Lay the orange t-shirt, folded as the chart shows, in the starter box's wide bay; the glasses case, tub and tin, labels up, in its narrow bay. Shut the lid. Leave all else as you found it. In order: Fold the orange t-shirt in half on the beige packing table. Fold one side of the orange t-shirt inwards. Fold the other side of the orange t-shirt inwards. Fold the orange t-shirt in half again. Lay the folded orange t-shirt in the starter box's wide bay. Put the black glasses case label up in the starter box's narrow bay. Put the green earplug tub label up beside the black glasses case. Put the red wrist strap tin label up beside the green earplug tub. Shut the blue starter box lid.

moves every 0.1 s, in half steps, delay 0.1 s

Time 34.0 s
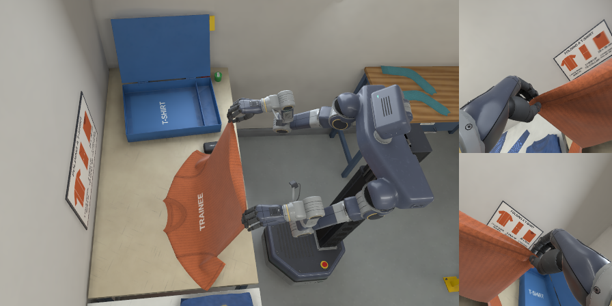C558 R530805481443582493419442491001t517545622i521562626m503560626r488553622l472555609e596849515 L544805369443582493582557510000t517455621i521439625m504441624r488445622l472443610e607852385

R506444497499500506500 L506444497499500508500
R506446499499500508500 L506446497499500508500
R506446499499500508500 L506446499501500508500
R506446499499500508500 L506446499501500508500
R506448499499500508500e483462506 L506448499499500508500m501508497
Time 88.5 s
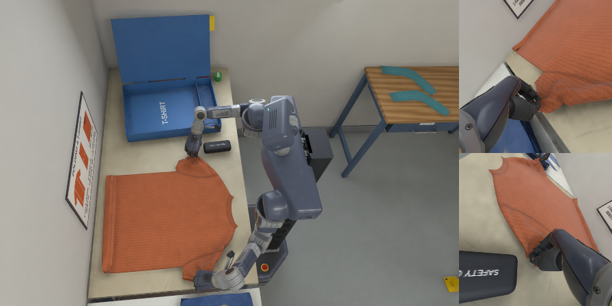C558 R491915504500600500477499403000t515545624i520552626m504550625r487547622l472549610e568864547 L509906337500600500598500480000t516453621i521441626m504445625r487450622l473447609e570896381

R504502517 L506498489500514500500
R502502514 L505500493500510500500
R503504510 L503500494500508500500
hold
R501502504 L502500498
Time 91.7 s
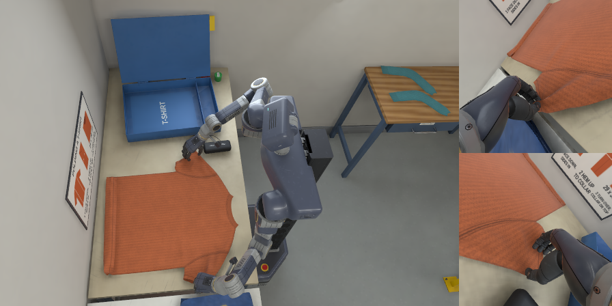C558 R489915500500600500415500447047t515516624i521578625m504578625r487578622l472581609e570839558 L510906335500600500595500469000t516453621i521441626m504445625r487450622l473447609e570896375

R502504500e490492503
Re494492503
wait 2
Rt500502500i500498500m500498500r500498500l500498500
Rt500506500m500499500r500495500l500494500
R502504500t501511499i500496500m500498500e490492503
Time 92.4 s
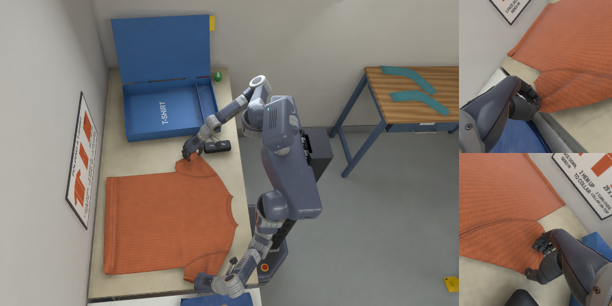C558 R489915500499600500415499447046t515516624i521577625m504578625r487578622l472580609e568837559 L510906335500600500595500469000t516453621i521441626m504445625r487450622l473447609e570896375

Rt501513498i500494500m500497500r500496500l500496500
Rt501509499r500497500l500497500
Rt500503500m500497500r500496500l500497500
Rt500499501l500497500
Rt499497501i500499500r500499500l500499500
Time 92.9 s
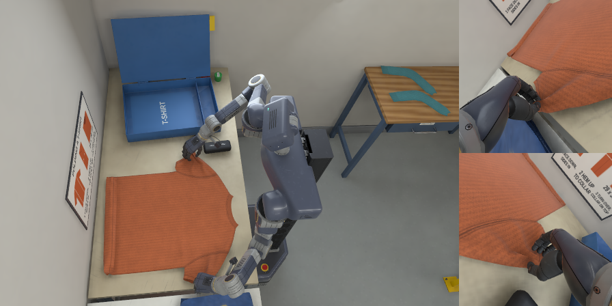C558 R489916500499600500415499447029t516529623i521572625m504574625r487571622l472573609e567835559 L510906335500600500595500469000t516453621i521441626m504445625r487450622l473447609e570896375

Rt499495501m500499501r500501500l500501500
Rt499494500r500502500l500502500
Rt500497500i500497500m500497500r500499500l501500500
Rt500503500i500499500m500499500r500497500l500497500
Rt501510499i500496500m500499500
Rt501515497i500494499m500498499
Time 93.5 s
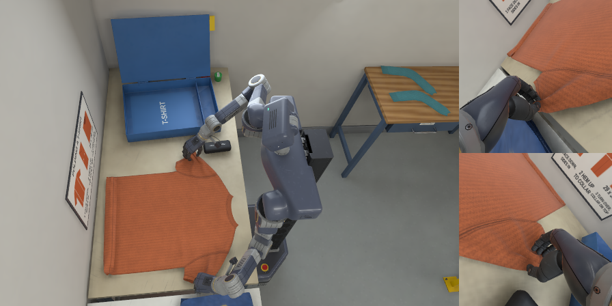C558 R489916500499600500415499447031t515525624i521571625m504571625r487569622l473572609e567835559 L510906335500600500595500469000t516453621i521441626m504445625r487450622l473447609e570896375

Rt501517495i500491498m500496499r500498500l500498500
Rt501513496i499492498m500495499r500497500l500497500
Rt501509497i499493498
Rt500506499i500494499m500497500r500498500l500497500
Rt501507498i500493499m500496500r500498500
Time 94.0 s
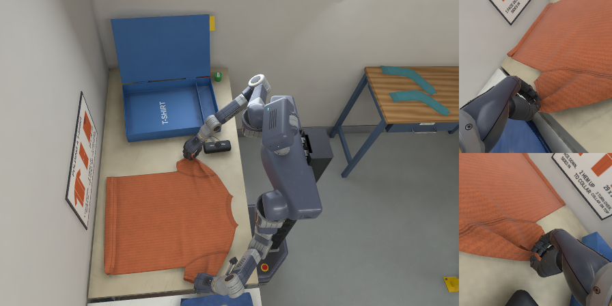C558 R489916500499600500415499447006t517544619i521563624m504566624r488565622l472567609e567835559 L510906335500600500595500469000t516453621i521441626m504445625r487450622l473447609e570896375

Rt501509497i500492498m500496499r500498500l501498500
Rt501511495i500490497m500495499r500497500l501497500
Rt501511495m500495499r500497500
Rt501513494i499488497l500498500
Rt502515493i499487496m500495498r500498500l500498500
Rt502516492i499486496m500495498
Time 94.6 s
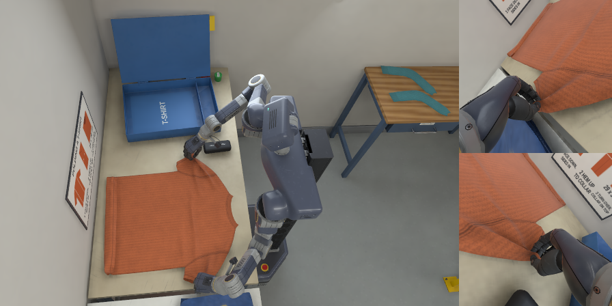C558 R489916500499600500415499447001t516546620i521562624m504562624r488560622l473563609e567835559 L510906335500600500595500469000t516453621i521441626m504445625r487450622l473447609e570896375

Rt502517492m501494498r500498500l500498500
hold
Rt502518491i500485495
Rm500494498r500499500l500499500
hold
Rm500493498
Rr500499500
Rl500499500
R504502501i499484494
R504496501
R504490499 L502498502
R504480497t502519490 L503498504
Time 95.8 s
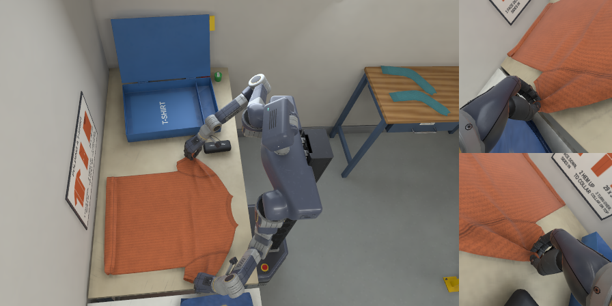C558 R489915500500600500415500447000t517546621i522562625m504561625r488558622l473559609e567835560 L510906335500600500595500469000t516453621i521441626m504445625r487450622l473447609e570896375

R504472497 L503500504
R505468495 L504500503
R505466495r500499500e493462507 L505500505
R507466495m500493497e487448508 L505500505
R505468495e491460505 L503500504
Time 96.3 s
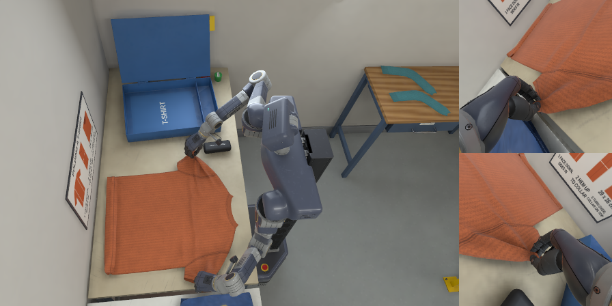C558 R490907499500600500415500447000t517546621i522562625m504561625r488557622l473559609e567830560 L510906336500600500595500469000t516453621i521441626m504445625r487450622l473447609e570896376

R503476494e496474503
R502484498e500484502 L504498503
R504490499
L502500500
R502500500
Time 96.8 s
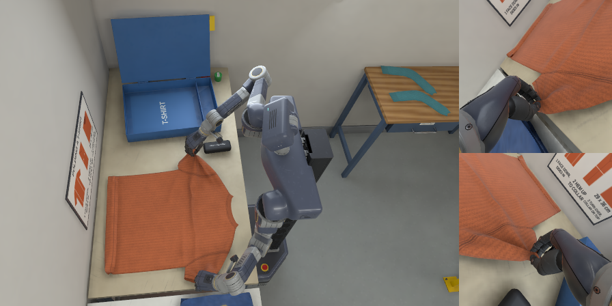C558 R490903498500600500415500447000t517546621i522562625m504560625r488557622l473559609e566823561 L511906337500600500595500469000t516453621i521441626m504445625r487450622l473447609e570896377

hold
hold
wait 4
R502500500e500500500 Le503488506
Re500500500 Le502480514
Re500500498 L502502498e499474520
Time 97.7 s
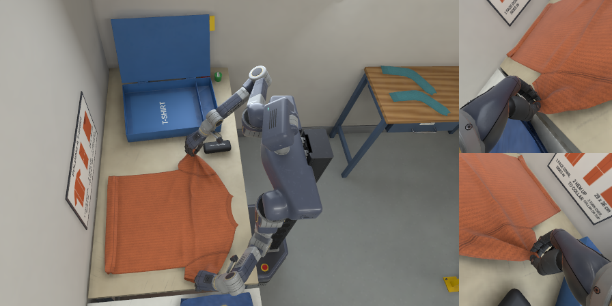C558 R490903498500600500415500447000t517546621i522562625m504560625r488557622l473559609e566823561 L510906337500600500595500469000t516453621i521441626m504445625r487450622l473447609e571895377

Re500500498 Le499470522
Re501498496 Le499466524
Re499496496 Le499462524
Re499494496 Le499460524
Re499494494 Le497458522
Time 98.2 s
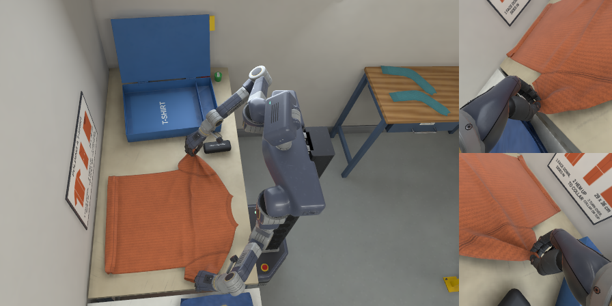C558 R490903498500600500415500447000t517546621i522562625m504560625r488557622l473559609e566822560 L510906337500600500595500469000t516453621i521441626m504445625r487450622l473447609e570887383

Re501492494 Le497458522
Re501492492 Le498458518
Re499492494 Le498460516
Re499490494 L502498500e498466512
Re499492494 Le499470510
